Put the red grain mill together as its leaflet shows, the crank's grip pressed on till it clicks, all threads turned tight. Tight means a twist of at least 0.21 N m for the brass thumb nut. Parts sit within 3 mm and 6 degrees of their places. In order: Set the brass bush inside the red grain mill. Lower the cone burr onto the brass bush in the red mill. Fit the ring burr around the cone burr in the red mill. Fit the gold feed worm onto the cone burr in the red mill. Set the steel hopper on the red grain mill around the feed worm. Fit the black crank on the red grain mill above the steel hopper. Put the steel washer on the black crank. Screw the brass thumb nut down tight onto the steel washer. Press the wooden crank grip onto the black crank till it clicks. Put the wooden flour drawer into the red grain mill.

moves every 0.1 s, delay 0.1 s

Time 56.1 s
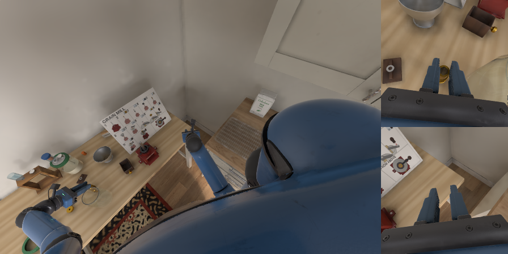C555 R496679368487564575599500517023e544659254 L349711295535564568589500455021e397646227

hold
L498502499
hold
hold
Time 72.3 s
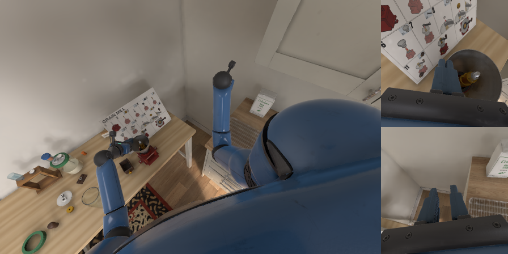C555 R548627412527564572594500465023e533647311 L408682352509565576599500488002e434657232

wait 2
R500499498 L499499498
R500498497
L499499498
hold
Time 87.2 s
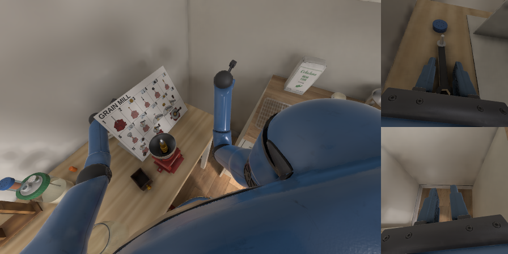C555 R549627412527564572594500465023e534647312 L413665395550553569581500441034e414624278

hold
hold
hold
hold
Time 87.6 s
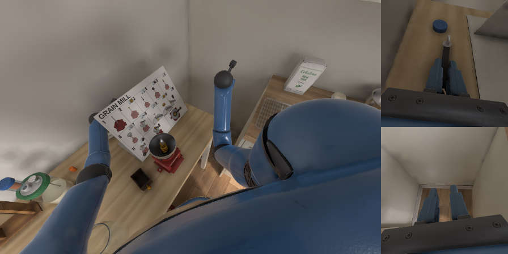C555 R549627412527564572594500465023e534647312 L413665395550553569581500441014e414624278

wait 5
L501499498
hold
hold
hold
L500491497
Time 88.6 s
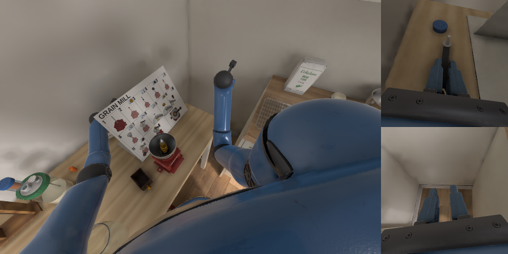C555 R549627412527564572594500465023e534647312 L413665395550553568581500441013e414624278

L499482497
L496475494
L492471491
L488470490
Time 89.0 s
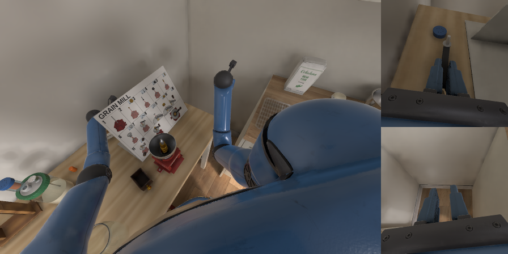C555 R549627412527564572594500465023e534647312 L412659394550553568581500441013e414625277

L487471489
L490477490
L494485493
L496492496
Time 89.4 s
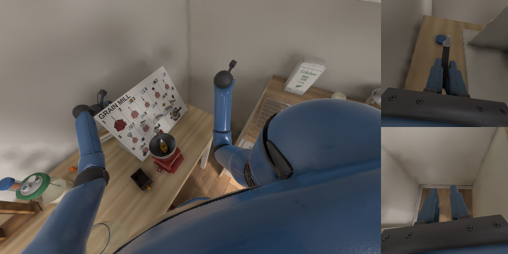C555 R549627412527564572594500465023e534647312 L407647391550553568581500441013e412626276

hold
hold
hold
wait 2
L501500497
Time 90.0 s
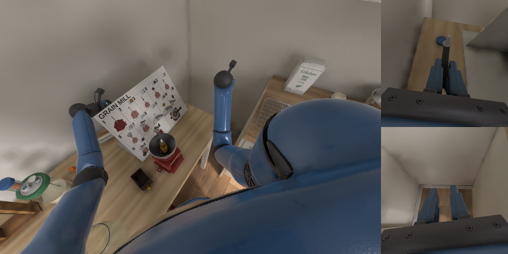C555 R549627412527564572594500465023e534647312 L406645390550553568581500441013e411626276

L501500496
hold
hold
L499499498
hold
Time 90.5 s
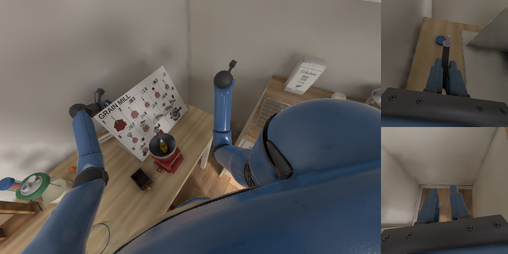C555 R549627412527564572594500465023e534647312 L407645390550553568581500441013e411626275

R499498498 L500498498
R499495498e505492506 L500495497e503487509
R499490498e505487505 L500490497e503482509
R500485498e505482505 L500486498e503476509
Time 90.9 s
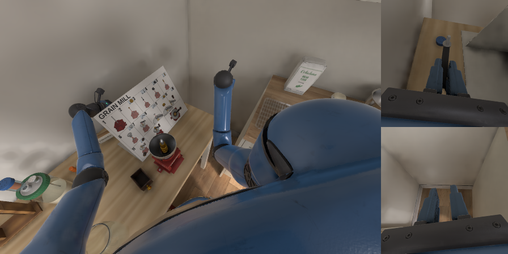C555 R549627412527564572594500465023e534647312 L407645390550553568581500441013e411626275

R500481498e505478506 L500482498e503473509
R499477498e505476507 L500477497e503471510
R499474498e504474509 L499473497e503470510
R499476498e505475508 L499477498e503470510
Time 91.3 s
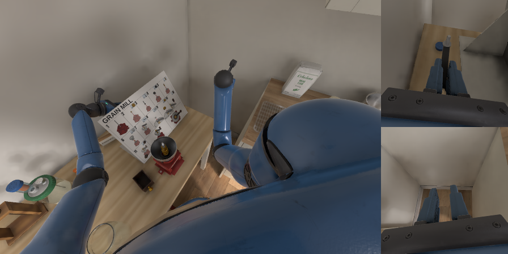C555 R549626412527564572594500465023e534646312 L407644390550553568581500441013e411626275

R499479498e505476506 L500480498e503471510
R499481498e505477505 L500480498e504471510
R499481498e505477505 L500481498e504471510
R499480498e505477506 L500480497e503471510
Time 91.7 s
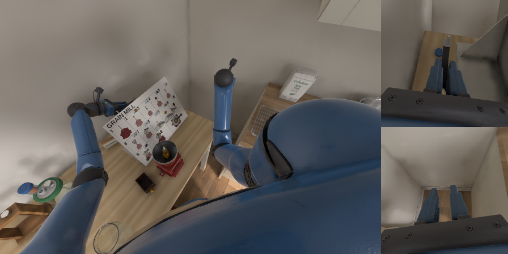C555 R549625412527564572594500465023e534646313 L407643390550553568581500441013e411626275

R499480498e505477506 L500481497e504471510
R499480498e505476506 L499479498e503470510
R499480498e505476506 L499480498e503470510
R499481498e505476506 L499480497e504470510
